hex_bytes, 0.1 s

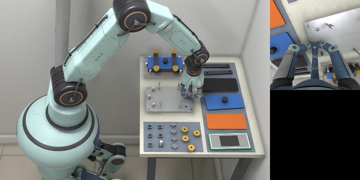R 224 1175 955, 0 100 0, -72 1 70, 6, tips 0 -12 146, 9 5 147, -10 5 146. Base. Camera 1209, 0 77 64, 100 1 0

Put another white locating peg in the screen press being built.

8008017FA800800800E938007ED80280F80C7FE7F080C7FE800800800
